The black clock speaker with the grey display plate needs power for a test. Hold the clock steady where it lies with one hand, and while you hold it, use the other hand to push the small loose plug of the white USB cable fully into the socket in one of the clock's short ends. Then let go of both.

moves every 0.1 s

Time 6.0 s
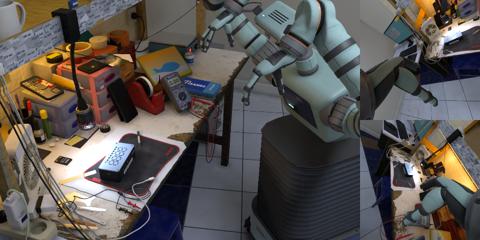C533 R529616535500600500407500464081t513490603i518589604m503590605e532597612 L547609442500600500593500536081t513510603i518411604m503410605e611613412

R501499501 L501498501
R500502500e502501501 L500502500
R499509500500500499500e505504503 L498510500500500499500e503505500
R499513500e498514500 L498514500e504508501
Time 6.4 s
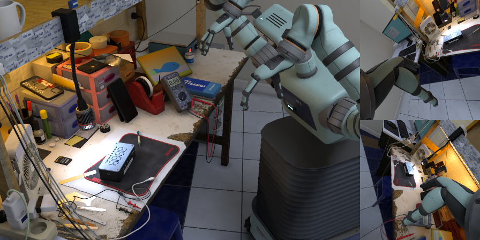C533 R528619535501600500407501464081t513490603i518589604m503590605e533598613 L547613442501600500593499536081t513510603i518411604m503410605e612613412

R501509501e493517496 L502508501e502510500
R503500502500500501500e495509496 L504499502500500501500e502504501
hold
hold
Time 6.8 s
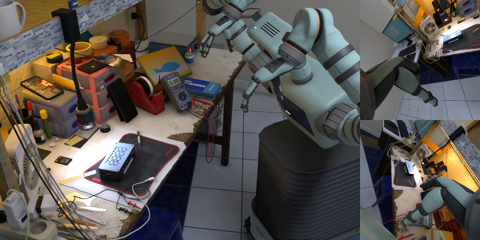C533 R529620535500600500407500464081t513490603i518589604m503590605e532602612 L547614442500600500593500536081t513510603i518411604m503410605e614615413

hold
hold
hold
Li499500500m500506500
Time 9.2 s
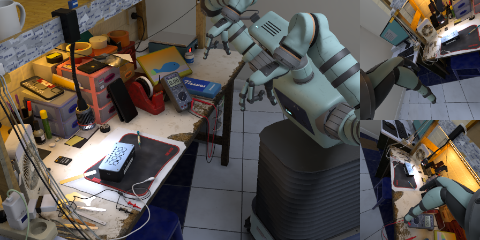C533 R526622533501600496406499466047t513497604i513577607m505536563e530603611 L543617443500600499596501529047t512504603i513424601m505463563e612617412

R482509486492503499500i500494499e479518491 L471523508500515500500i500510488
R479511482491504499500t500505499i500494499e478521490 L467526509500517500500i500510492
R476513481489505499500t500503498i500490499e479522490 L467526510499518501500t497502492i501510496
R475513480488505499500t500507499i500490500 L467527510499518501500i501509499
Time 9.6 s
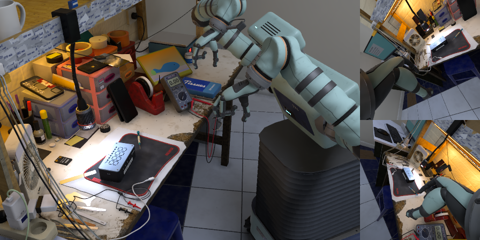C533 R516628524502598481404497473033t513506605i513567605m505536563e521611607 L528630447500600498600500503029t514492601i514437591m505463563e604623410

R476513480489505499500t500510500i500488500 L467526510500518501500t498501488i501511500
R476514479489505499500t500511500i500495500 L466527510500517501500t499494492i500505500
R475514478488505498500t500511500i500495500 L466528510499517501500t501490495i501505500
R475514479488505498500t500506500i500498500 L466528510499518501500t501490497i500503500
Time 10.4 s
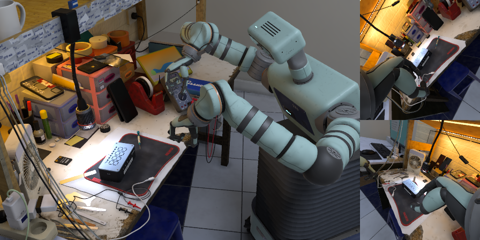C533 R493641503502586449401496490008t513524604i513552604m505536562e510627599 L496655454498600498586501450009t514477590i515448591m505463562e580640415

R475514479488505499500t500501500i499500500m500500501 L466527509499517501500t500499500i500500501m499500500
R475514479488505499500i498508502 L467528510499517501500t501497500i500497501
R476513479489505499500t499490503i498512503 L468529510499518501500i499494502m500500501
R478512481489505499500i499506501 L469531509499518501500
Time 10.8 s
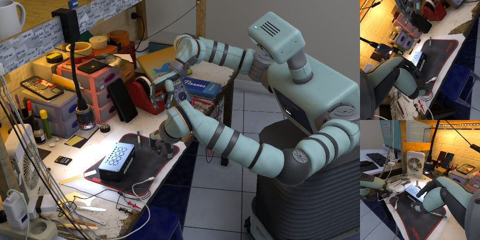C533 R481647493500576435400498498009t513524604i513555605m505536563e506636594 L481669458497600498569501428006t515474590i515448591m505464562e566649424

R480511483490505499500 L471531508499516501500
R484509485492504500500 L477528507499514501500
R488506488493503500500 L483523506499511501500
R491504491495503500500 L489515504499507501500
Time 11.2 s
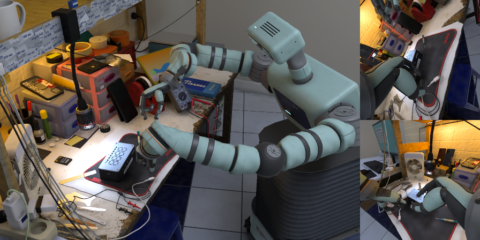C533 R474651486497568427400500503011t513522605i513556605m505536563e504642590 L470682461496600498554501416006t515474590i515447591m505464562e555654439

R494503494497502500500 L495509503499505501500
R497501497498501500500
L502499501
hold
hold
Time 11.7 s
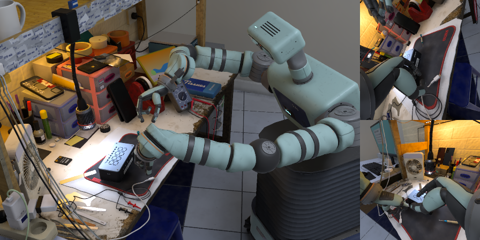C533 R472652485496567426400500505011t513522605i513556605m505536563e504644588 L469684461495600497551500414006t515474590i515447591m505464562e552654443

hold
hold
R502497500
R503496500 L505497501
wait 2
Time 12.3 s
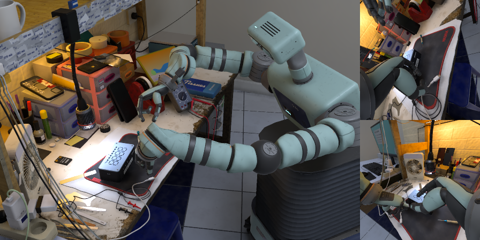C533 R473652485496567426400500505011t513522605i513556605m505536563e504644588 L470683461495600497551500414006t515474590i515447591m505464562e553654442

L503498500
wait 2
Re502490502
Re505478504
Re507473504
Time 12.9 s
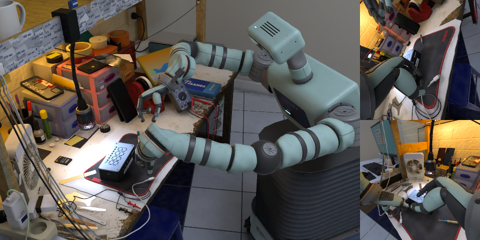C533 R472652485496567426400500505011t513522605i513556605m505536563e505638589 L470683461495600497551500414006t515474590i515447591m505464562e553654442

Re508472502
Re508474501
Re510474497
Re509478497
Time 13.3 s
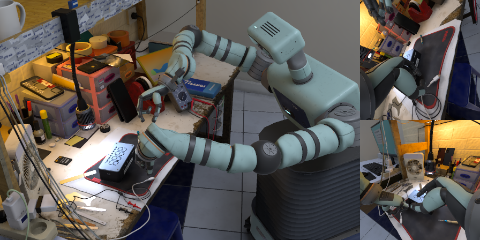C533 R472652485496566425400500505011t513522605i513556605m505536563e509625590 L470683461495600497551500414006t515474590i515447591m505464562e553654442

hold
hold
L502499501
hold
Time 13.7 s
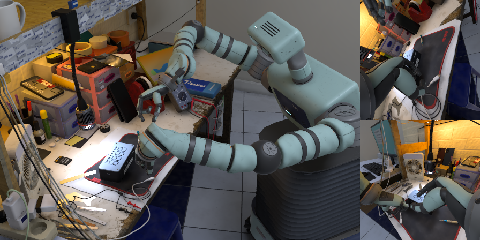C533 R472652485496567426400500505011t513522605i513556605m505536563e511622590 L470683461495600497551500414006t515474590i515447591m505464562e553654442

hold
L503502500501500499500
L503507499501500497500
L503512499501499497500
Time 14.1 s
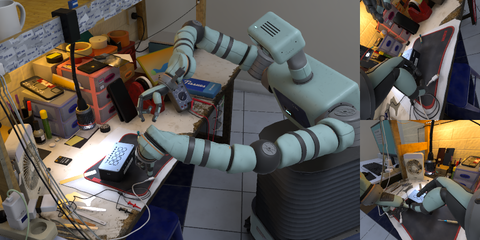C533 R473652485496567426400500505011t513522605i513556605m505536563e511623590 L470685461498600498551500414006t515474590i515447591m505464562e552655443

L503516500501499498500
L503516501501500499500
L503513501
L503508500
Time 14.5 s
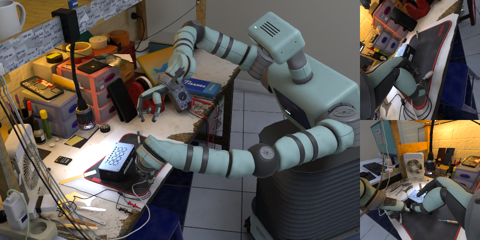C533 R472652485496567426400500505011t513522605i513556605m505536563e511623590 L470692461500600500552500414006t515474590i515447591m505464562e552659443

L503504500
L503501501
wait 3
L503499501
hold
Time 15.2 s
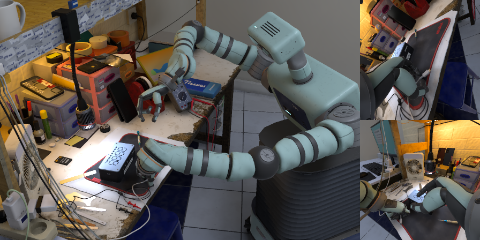C533 R472652485496567426400500505011t513522605i513556605m505536563e511623590 L470694461500600500552500414006t515474590i515447591m505464562e552660443

hold
L503499500t500497500i500502500
Lt500494500i501505500
hold
Lt500497500i501505500
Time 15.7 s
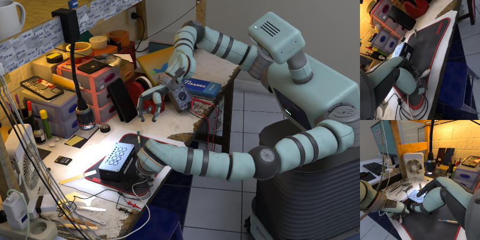C533 R472652485496567426400500505011t513522605i513556605m505536563e511623590 L470694461500600500552500414000t515469590i516451591m505464562e553660442

L502499501t500498500i500504500
Li500504500
Lt500502500i499500500
Lt500500499i500501499m500500499
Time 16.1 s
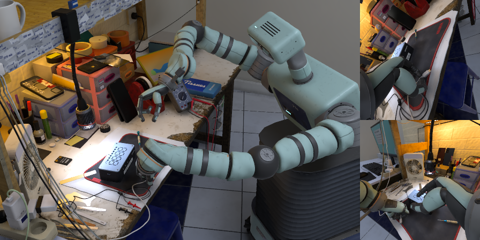C533 R472652485496567426400500505011t513522605i513556605m505536563e510623590 L470694461500600500552500414000t515469590i516453591m505464562e552660443

L503500500t500498498i500502498m500500497
Li500504499
Lt500497499m500500497
Lm500500497
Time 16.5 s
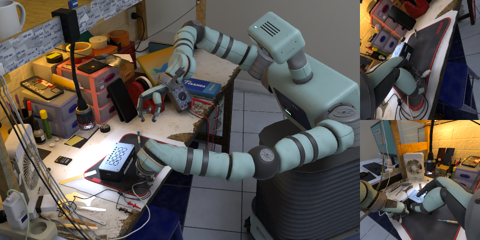C533 R472652485496567426400500505011t513522605i513556605m505536563e510623590 L470694461500600500552500415000t515468590i516454591m505463559e552660443

hold
Li501503499m500500497
hold
Lm500500498
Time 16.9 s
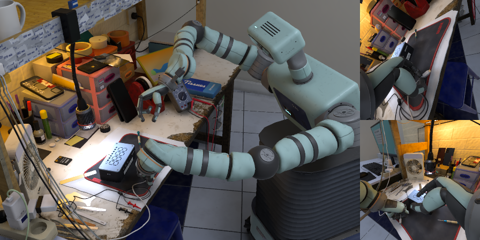C533 R472652485496567426400500505011t513522605i513556605m505536563e510623590 L470694461500600500552500415000t515468590i516454591m505463556e552660443

Lm500499498
Lt501497499
R501499499 L503497500500499499500
R501500498 L503493500501497499500
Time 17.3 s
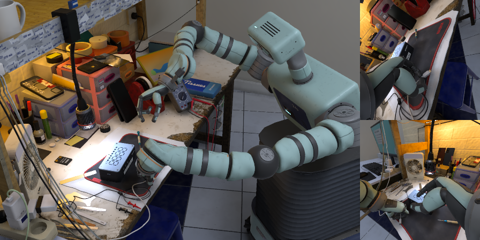C533 R472652485496567426400500505011t513522605i513556605m505536563e510623590 L470694461501600500553500415000t515468590i516455591m505462554e552660443

R501502498 L503487501503494499500
R502503497 L502483500504492498500
R502503496 L502483500506489497500
R501505495 L503484500507487496500
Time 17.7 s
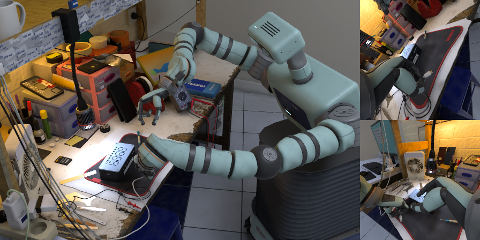C533 R472654483496567426400500505011t513522605i513556605m505536563e510623589 L470688461504600508565504424000t515468590i516455591m505462554e553658441

R501507493 L503487499507486496500
R500507493e498504491 L502488499507485496500
R500509492e498504489 L502489498508485496500
R501509490500499500500 L502490499508485496500
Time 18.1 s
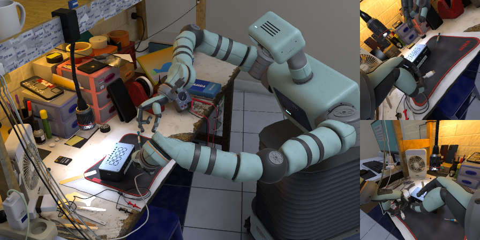C533 R472658479496567426400500505011t513522605i513556605m505536563e509624585 L470683460507598521581507441000t515468590i516455591m505462554e556657436

R501510490 L502492499508485495500
R500511489 L502492499508485495500
R500510488 L503492498507486496500
R501509488 L503492498507486496500
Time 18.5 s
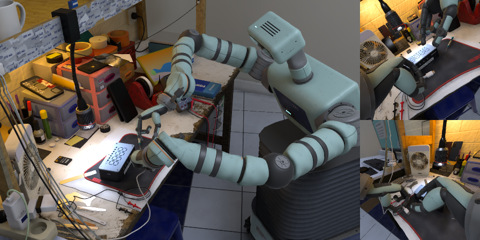C533 R472664474497567426400500504011t513522605i513556605m505536563e508627580 L471680460508594534592506462000t515468590i516455591m505462554e559658432

R501507489 L502492499508485496500i500504498
R500506490 L502492499508485496500
R501505491 L502493499507485495500
R500503492 L502493499507485495500t500498499i501502499m500500501
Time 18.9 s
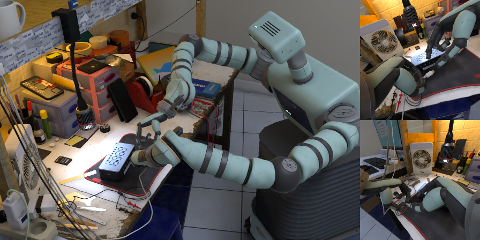C533 R472667469497567426400500504011t513522605i513556605m505536563e508630575 L471677459505589546599502485000t515468590i516455591m505462554e562657428

R501502494 L502493499506487497500
R501501496 L503494499505490497500i500502499m500501502
R501500497 L502495500504492498500m500501502
R501500498 L501496501503495499500e500497500
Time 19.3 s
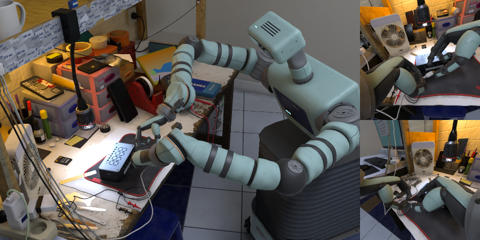C533 R472668467497567426400500504011t513522605i513556605m505536563e508631572 L471675459501585553600499500000t515468590i516455592m505463556e565657425

L501497501
L502497501500499500500
hold
L501498501500500500500
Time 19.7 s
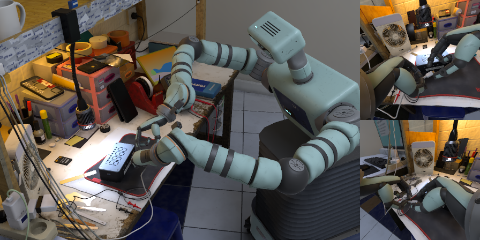C533 R472668467497567426400500504011t513522605i513556605m505536563e508631572 L471675459500585553600498502000t515468590i516455592m505463556e566655424

hold
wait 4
R501498502 L501498501
hold
hold
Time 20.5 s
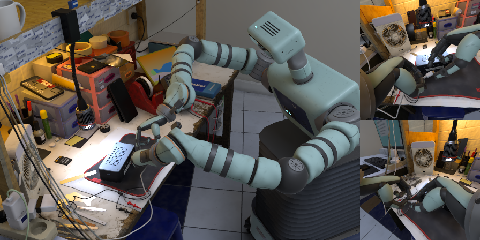C533 R472668467497567426400500504011t513522605i513556605m505536563e508631572 L471675459501584554600498502000t515468590i516455592m505463556e565655424

L501498501
hold
R501499501
R500501501499500499500
R499503501498499498500
R499505501497498497500
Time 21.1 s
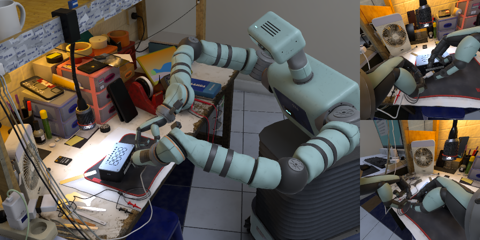C533 R471669467498566425400502504011t513522605i513556605m505536563e507632573 L471675459501584554600498502000t515468590i516455592m505463556e565655424

R499505500497497497500
R499504498
R500503498499499499500
R502501498499500500500
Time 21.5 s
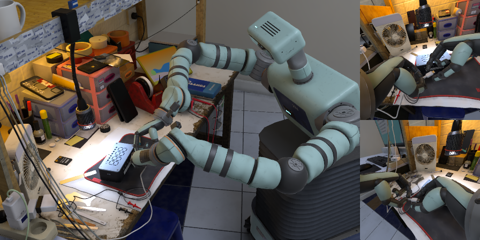C533 R471672466503564423400505500011t513522605i513556605m505536563e506635573 L471675459501584554600498502000t515468590i516455592m505463556e565655424

hold
hold
hold
hold
R500498501t500504500i500498500
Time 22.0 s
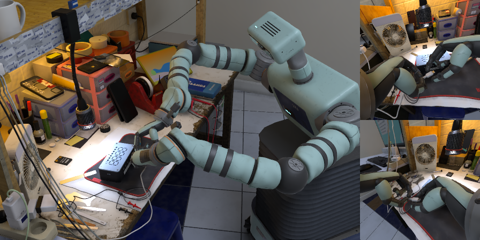C533 R471672466502563423400505501011t513522605i513556605m505536563e506635573 L471675459501584554600498502000t515468590i516455592m505463556e565655424

Rt500506500i500496500
Rt500506500i500496500
Rt500505500i501496500
Rt500505500i501495500
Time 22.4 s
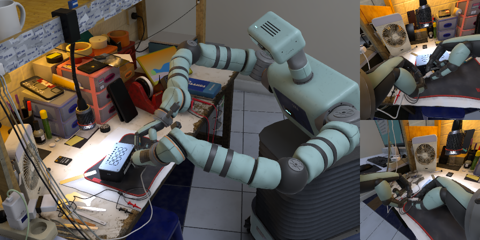C533 R470672466502563422400505501002t513529605i513551605m505536563e506635573 L471675459501584554600498502000t515468590i516455592m505463556e565655424

Rt500505500
Rt500501500i500495500
Rt500507498i500494498m500500499
Rt501514495i502487495m500500497
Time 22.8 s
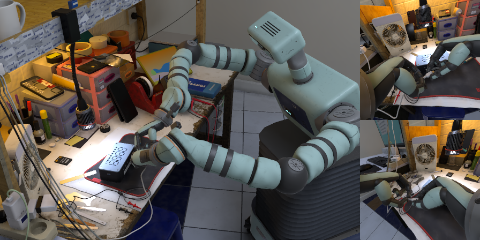C533 R470672466502563422400505501000t513530605i513549606m505536562e506635573 L471675459501584554600498502000t515468590i516455592m505463556e565655424

Rt502521491i503483492
Rm500500497
Rt502520492i503482492m500500497
R501499501
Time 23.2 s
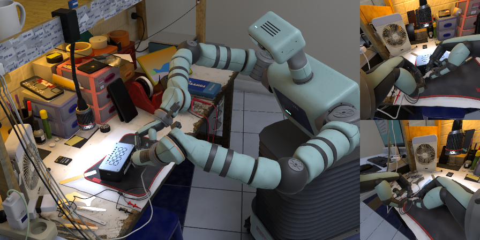C533 R470672466502563423400505501000t512532604i516549606m505536558e506635573 L471675459501584554600498502000t515468590i516455591m505463556e565655424

Rm500500497
Lm500500501
Rt508517493i497482491m500500497
hold
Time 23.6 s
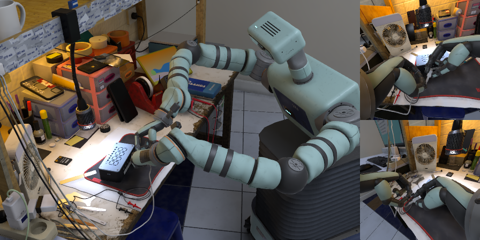C533 R470672466502563423400505501000t506536603i518547605m505537555e506635573 L471675459501584554600498502000t515467590i516456591m505464557e565655424

Rt508515494i497484492m500500498 Lt500498499
Li500502499m500499499
Lt500498499
Rm500501499 Lt500499500i500501500m500499498
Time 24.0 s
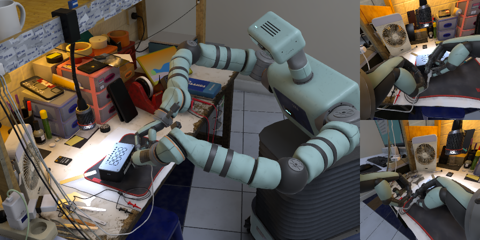C533 R470672466502563423400505501000t505539601i521544604m505537554e506635573 L471675459501584554600498502000t515466589i516457591m506463556e565655424

Lm500500499
Lm500500501
Ri496488495
hold
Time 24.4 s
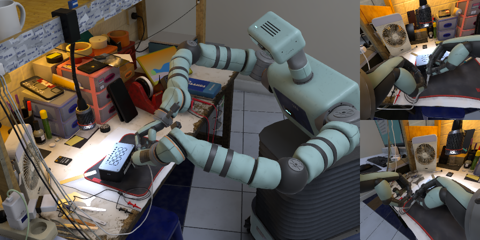C533 R470672466502563423400505501000t509545599i519536601m505538553e506635573 L471675459501584554600498502000t515466590i516456591m506463556e565655424

hold
Rt504504498i498498499
hold
Ri498497498
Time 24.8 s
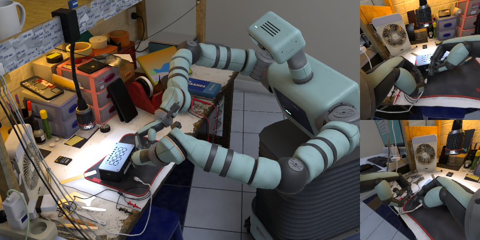C533 R470672466502563422400505501000t510547599i517535601m505538553e506635573 L471675459501584554600498502000t515466590i516456591m506463557e565655424

Rt504504499i499496497
hold
Rt504490505i498509505m500499509
Rt502490506
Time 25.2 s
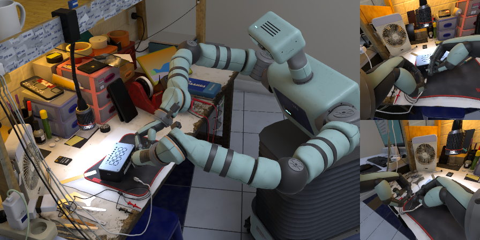C533 R470672466502563422400505501000t510544601i518537603m505537557e506635573 L471675459501584554600498502000t515466590i516456591m506463557e565655424

Ri496507504
Rt503496501i498503501m500500502
Rt505498500i500501501m500500499
Rt505498500m500500498
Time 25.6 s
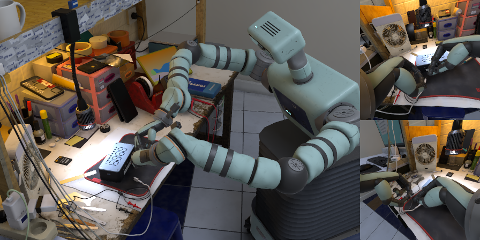C533 R470672466502563423400505501000t507542601i515539604m505537561e506635573 L471675459501584554600498502000t515466590i516456591m506463557e565655424

Rm500500497
Rt504498501i501502501
Rt504497502m500500499
Rm500500501
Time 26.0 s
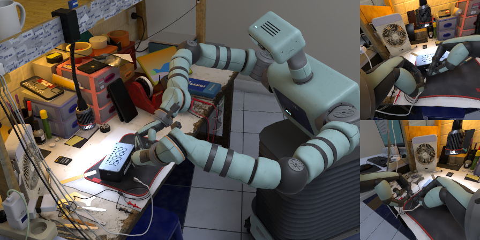C533 R470672466502563423400505501000t508542602i516538604m505537558e506635573 L471675459501584554600498502000t515466590i516456591m506463557e565655424

Rt503496501i500503501
Rm500500502
Ri500503501
Rt502497501
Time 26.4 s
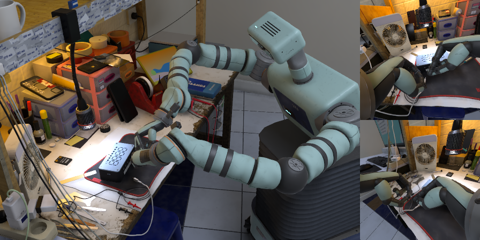C533 R470672466502563423400505501000t508541601i516538604m505537560e506635573 L471675459501584554600498502000t515466590i516456591m506463557e565655424

Rt502498501i501502501
hold
Rm500500499
hold
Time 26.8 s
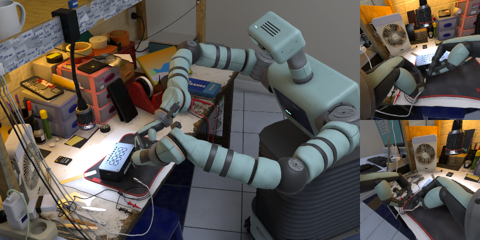C533 R470672466502563423400505501000t508541601i517538604m505537560e506635573 L471675459501584554600498502000t515466590i516456591m506463557e565655424

hold
hold
hold
hold
Ri501502501
hold
Rm500500499
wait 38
Ri500502501
hold
hold
hold
hold
hold
hold
hold
hold
hold
hold
hold
hold
hold
hold
hold
hold
hold
hold
hold
hold
hold
hold
hold
hold
hold
hold
hold
hold
hold
hold
hold
hold
hold
R500496504500499500500t501497501i501502501 L501499501499498499500m500501501
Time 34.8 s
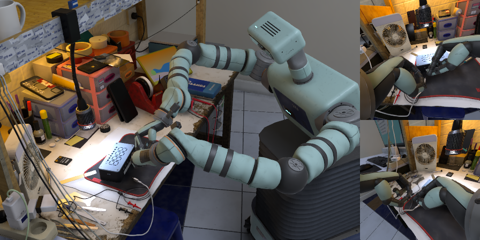C533 R470672466502563423400505501000t508541601i518538604m505537559e506635573 L471675459501584554600498502000t515466590i516456591m506463557e565655424

R500494508t501492501i501507502m500500501 L500499500497496499500t500502500i500498500m500501502
R500492513499499500500t501484502i500514504m500500503e500496510 L499499500495492498500t500506501i499493500m500501503
R499490516499498501500t501482502i499518503m500500504 L499501500493489497500t500507501i499491500m500501503
R497488520499497501500t501487501i498515501 L499501500492487496500m500501503
